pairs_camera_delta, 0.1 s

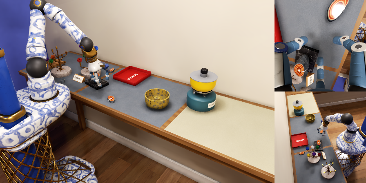R -223 -65 1506, 23 78 58, -84 46 -29, 66, tips 0 -41 147, 35 21 147, -35 21 146. Base. Camera 1631, -3 -87 -50

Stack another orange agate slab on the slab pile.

position x=+25 y=+30 z=-38 rotation rx=-1.3 ry=+4.2 rz=+1.8 grip=+1 thumb thumb_x=+0 thumb_y=+0 thumb_z=-1 index index_x=-1 index_y=+0 index_z=+0 middle middle_x=-1 middle_y=+0 middle_z=+1 | base forward=+0 left=+0 turn_left=+0.0
